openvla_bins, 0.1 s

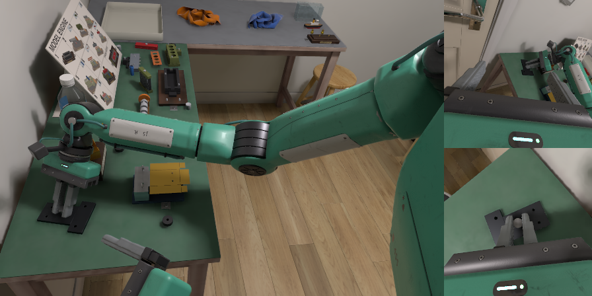R -354 136 723, -28 95 16, -93 -31 18, 15. L -158 167 377, -80 -11 58, 41 -82 41, 110. Base. Camera 1379, 10 -72 -69

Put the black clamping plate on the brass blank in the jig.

128 125 125 128 129 128 0 128 128 128 128 128 128 255 128 128 128
